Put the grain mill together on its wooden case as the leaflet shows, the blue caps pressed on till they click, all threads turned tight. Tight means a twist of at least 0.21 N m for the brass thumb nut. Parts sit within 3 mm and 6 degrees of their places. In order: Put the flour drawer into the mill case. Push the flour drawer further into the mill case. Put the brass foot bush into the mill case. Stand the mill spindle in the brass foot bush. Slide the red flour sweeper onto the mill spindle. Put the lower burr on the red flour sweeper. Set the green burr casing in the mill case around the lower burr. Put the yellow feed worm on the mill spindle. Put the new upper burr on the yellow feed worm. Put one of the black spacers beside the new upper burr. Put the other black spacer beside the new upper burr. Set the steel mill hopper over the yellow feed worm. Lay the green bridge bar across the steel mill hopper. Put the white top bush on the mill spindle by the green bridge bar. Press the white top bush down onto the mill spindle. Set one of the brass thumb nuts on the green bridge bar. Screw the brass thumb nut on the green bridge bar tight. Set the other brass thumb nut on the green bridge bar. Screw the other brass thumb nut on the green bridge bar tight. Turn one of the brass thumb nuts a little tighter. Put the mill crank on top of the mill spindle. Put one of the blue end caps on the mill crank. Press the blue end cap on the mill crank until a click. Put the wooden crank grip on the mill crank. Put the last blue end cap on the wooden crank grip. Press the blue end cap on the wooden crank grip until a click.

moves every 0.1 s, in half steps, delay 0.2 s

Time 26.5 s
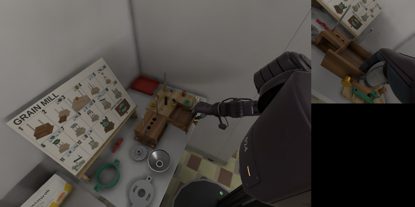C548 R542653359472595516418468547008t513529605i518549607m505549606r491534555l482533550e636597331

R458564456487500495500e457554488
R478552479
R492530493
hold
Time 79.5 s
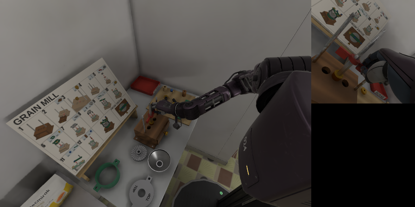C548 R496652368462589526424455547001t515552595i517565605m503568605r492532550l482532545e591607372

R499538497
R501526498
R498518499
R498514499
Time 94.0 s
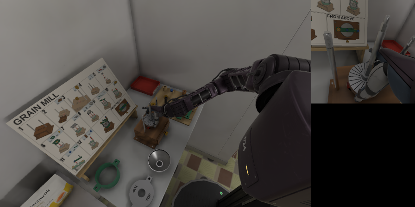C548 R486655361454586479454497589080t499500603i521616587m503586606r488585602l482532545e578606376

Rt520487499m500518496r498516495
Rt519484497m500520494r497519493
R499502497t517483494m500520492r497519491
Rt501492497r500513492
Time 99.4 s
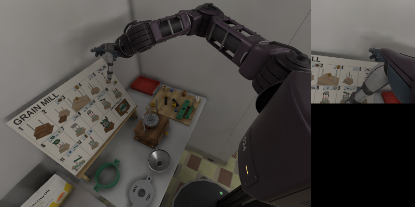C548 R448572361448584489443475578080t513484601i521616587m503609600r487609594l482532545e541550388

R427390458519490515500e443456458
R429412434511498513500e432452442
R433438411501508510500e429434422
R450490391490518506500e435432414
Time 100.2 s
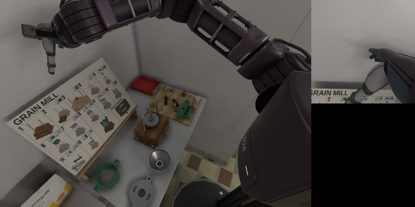C548 R425550335439579495449466579080t513484601i521616587m503609600r487609594l482532545e517527364

R524614419484510487500e469476424
R525618429487506486500e465504440
R527622435489504487500e461536456
R525626445492502489500e460556469
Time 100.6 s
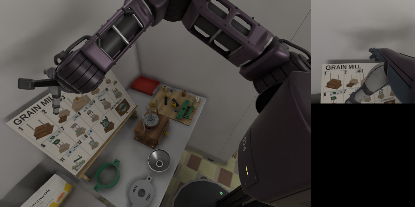C548 R428569320444582491455479587080t513484601i521616587m503609600r487609594l482532545e510520348

R523628453494498490500e460574478
R522632460496498491500
R519632465496498491500
R516634470e471590473
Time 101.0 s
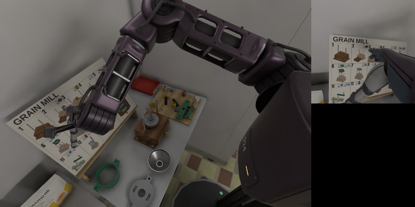C548 R433597308451586487455488588080t513484601i521616587m503609600r487609594l482532545e503530341

R513636475498498495500e479600480
R512636479
R511638483499498497500e498636492
R509638487499498497500e513646498
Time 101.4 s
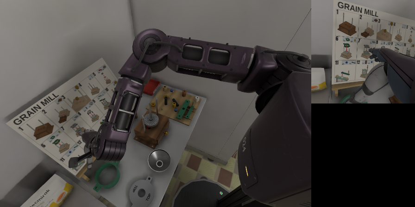C548 R436620303455588485454491588080t513484601i521616587m503609600r487609594l482532545e497548336

R507636492499498497500e526648494
R506636494e536640481
R505628496e543630471
R504602497e541602470
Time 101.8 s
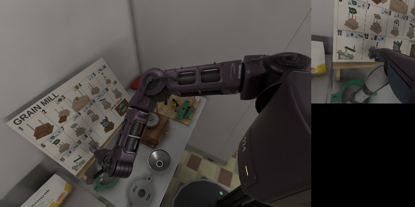C548 R437648301458589484452493588080t513484601i521616587m503609600r487609594l482532545e498575335

R504588502m490486510e534576475
R496566507i498501499m482481516e523546487
R492552510i493500500
Ri487498503
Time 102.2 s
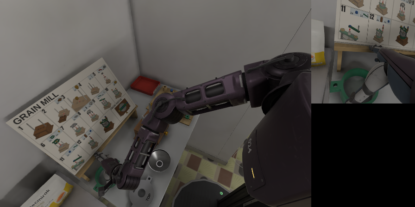C548 R439665299453588490453485587080t513484601i527621581m520630579r487609594l482532545e505595328

hold
hold
R496514511
R500494509
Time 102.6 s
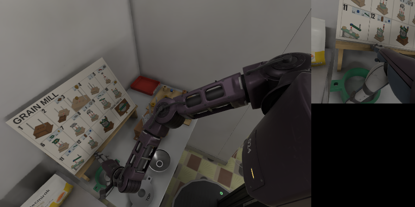C548 R438666299451587492453481586080t513484601i526623578m519632577r487609594l482532545e506597326

R502478505
R512472500i491499501m484479519
R525478488482504490500m486483515e495480529
R534490480488506493500
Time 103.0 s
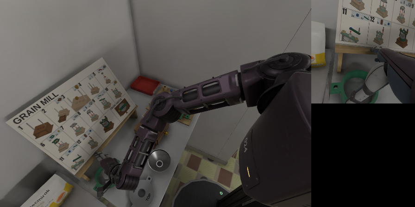C548 R438662299454588489452485586080t513484601i519618584m511627586r487609594l482532545e505595329

R527498480i497501498m491487510
hold
hold
hold
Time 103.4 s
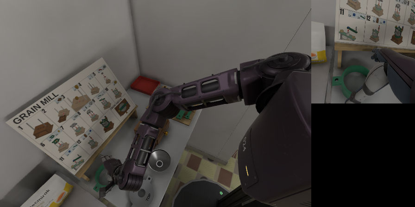C548 R443660296456589486453491588080t513484601i513619583m499612599r487609594l482532545e505593332

R500498500498500499500
R501512498498504499500
R499538497498510499500
R495556502500514500500
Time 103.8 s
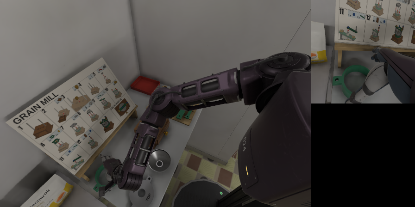C548 R443660296457589485454493588080t513484601i513619582m498611599r487608594l482532545e505593333

R484552509500512500500
R476536519
R474522522e511520483
R481512517e511518492
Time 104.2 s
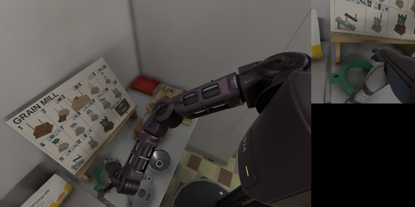C548 R442669297457589487460494592080t513484601i513619582m498611599r487608594l482532545e507598326

R491504509
hold
hold
hold
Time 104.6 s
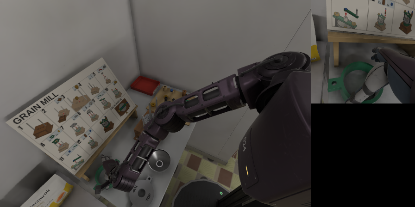C548 R438672300457589488461494592080t513484601i513619582m498611599r487608594l482532545e508601324

hold
hold
hold
R503500499
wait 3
R504508497502502501500
R504518497
R504522497502502501500e513522480
R501518498e513520484
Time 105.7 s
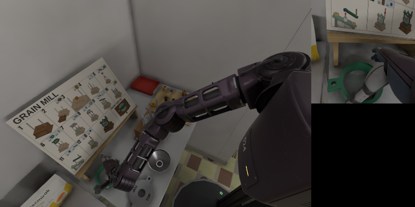C548 R438672301456589488461493592080t513484601i513619582m498611599r487608594l482532545e509602324

R503512499
hold
R501500498
hold
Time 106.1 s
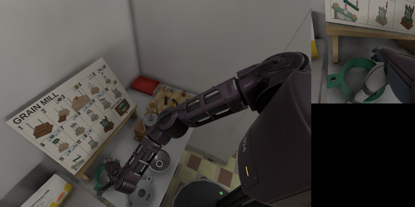C548 R438676300456589489462493592080t513484601i513619582m498611599r487608594l482532545e511605321

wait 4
Rt500507503m504485506r502488506
Rt500519504m505483507r503483508
Rt498526503m505485505r502484507
Rt496529501m504486503r501487504
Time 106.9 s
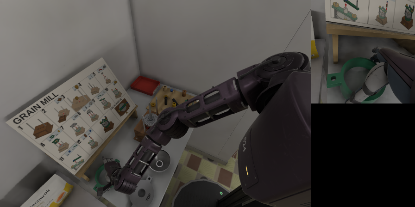C548 R438676300456589489462493592080t513486602i513619582m500604603r488602597l482532545e511605321

Rt494530499m504481504r502482505
Rt500528500m504479505r502480506
Rt509528501m504479504
Rt510528500
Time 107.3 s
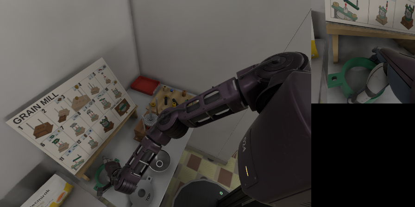C548 R438676300456589489462492592080t512491602i513619582m503601603r489598599l482532545e511605321

Rt502526500r501482505
hold
hold
hold
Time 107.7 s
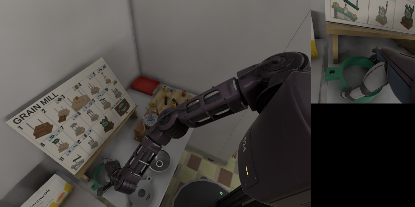C548 R438676300456589489462492592080t527494602i513619582m503600603r489596600l482532545e511605321

hold
hold
R501498498e497508514
Re494516524
Re493520530
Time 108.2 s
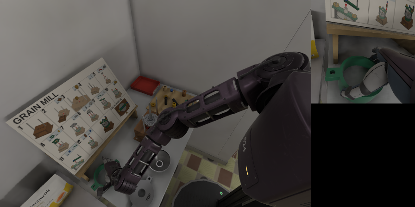C548 R438676300456589489462492592080t527494603i513619582m503601603r489596600l482532545e511605320

Re492520527
Re492522527
R501498498e492526527
Re492526527
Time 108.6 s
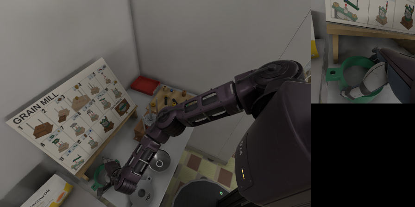C548 R438676300456589489462492592080t528495603i513619582m503601603r488596600l482532545e509608325

Re489520524
Re479500518
Re470482513
R501500498e471476507
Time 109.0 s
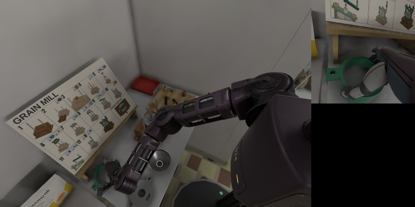C548 R438676300456589489462492592080t528495603i513619582m503601603r488596600l482532545e507613330

Re479482505
hold
Re493494501
hold
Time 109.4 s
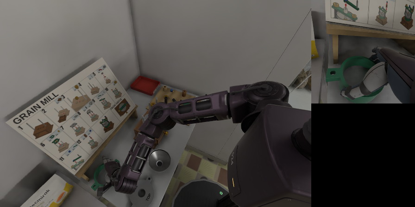C548 R438676300456589489462492592080t528495603i513619582m503601603r488597600l482532545e502610332

hold
hold
hold
R503502499
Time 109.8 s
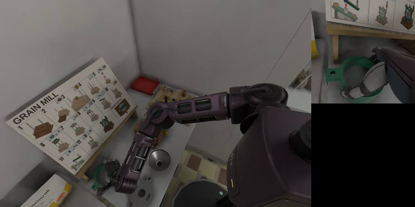C548 R438676300456589489462492592080t528495603i513619582m503601603r488597600l482532545e501609332

Re503496495
Re505492491
Re507488488
R500502500e508488486
Re509486484
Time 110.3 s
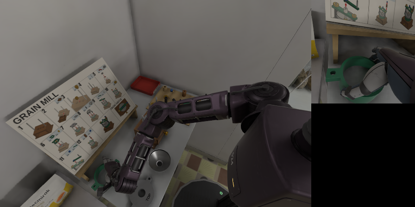C548 R438676300456589489462492592080t528495603i513619582m503601603r488597600l482532545e502608331

Re511484481
Re512484479
Re511482476
Re512484474
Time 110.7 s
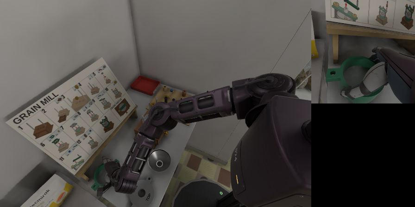C548 R438676300456589489462492592080t528495603i513619582m503601603r488597600l482532545e503605328

Re513484477
R501500498e512486479
Re511488481
R501498498e508490486
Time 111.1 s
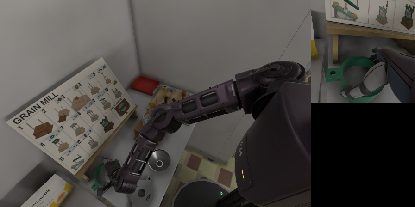C548 R438676300456589490462492592080t528495603i513619582m503601603r489597600l482532545e506602323

Re505494491
hold
hold
hold
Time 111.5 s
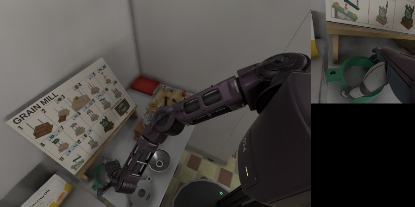C548 R438676300456589490462492592080t528495603i513619582m503601603r488597600l482532545e507600319

hold
Rt494503502i509497504m500510496r499509496
Rt486483495m500514494r498518489
Rt487482494m500516491r497518489
Rt492482492i502499501m500509495r498513490
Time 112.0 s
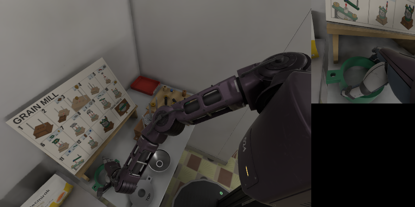C548 R438676300456589489462492592080t526495603i515619583m503602603r488598599l482532545e507600319

Rt496493496m500499501r500499500
Rt497503501m500494504r501494504
Rt497507504r501493505
hold
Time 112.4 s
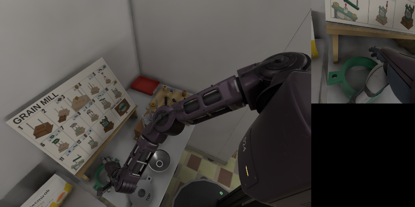C548 R438676300456589489462493592080t514476597i522616586m504616596r486615588l482532545e507600319

Rt499504502m500498501
Rt499502501
Rr501500501
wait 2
R502500501500496500500
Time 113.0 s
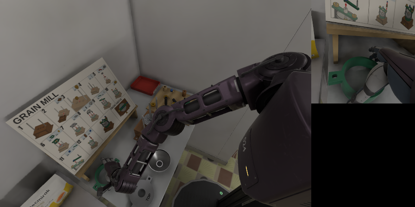C548 R438676300456589489462493592080t510484601i522616586m504609600r487609593l482532545e507600320

R501500503500490500500
R498500504500484500500e504504525
R498500504500482500500
R498502504500484500500
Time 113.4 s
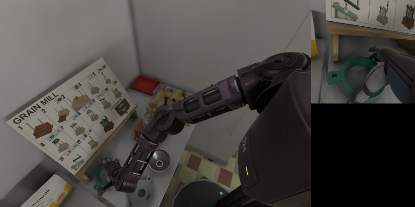C548 R438676301456589488461493592080t510484601i522616586m504609600r488609594l482532545e507600321

R499500502499488502500e506504519
R500500500t496501500
Rt493503500
Rt491504499
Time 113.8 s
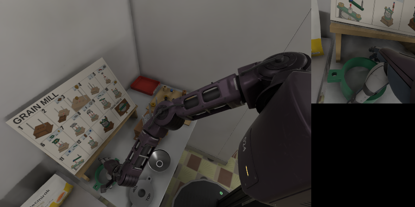C548 R437676301458589483450493586080t510484601i522616586m504609600r488609594l482532545e508601325

Rt492504499
Rt493506500
Rt493508501
Rt499492497m500486505r501488506
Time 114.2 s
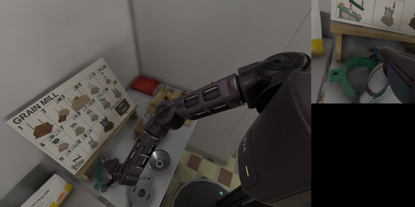C548 R437676301458589482449493586080t502487600i522616586m504609600r488609594l482532545e509601326

Rt503489496m500483506r502485508
Rt506496500m500481506r502485507
Rt505511505m499479504r502482506
Rt505517507m499479503r501483504
